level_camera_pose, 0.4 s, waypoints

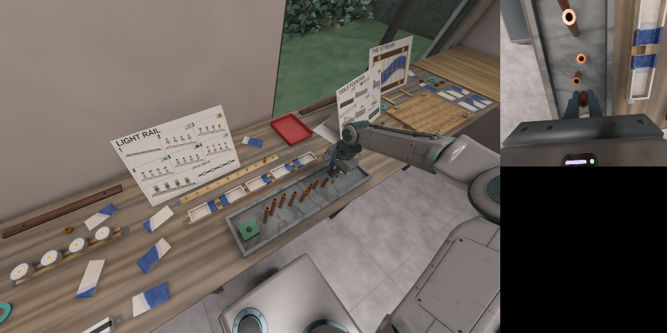R 339 622 414, 0 100 -1, -50 1 87, 15. Base. Head 60 54. Camera 717, 0 81 58, 100 0 0
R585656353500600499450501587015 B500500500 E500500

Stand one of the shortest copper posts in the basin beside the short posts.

R592661352500600499450501587008
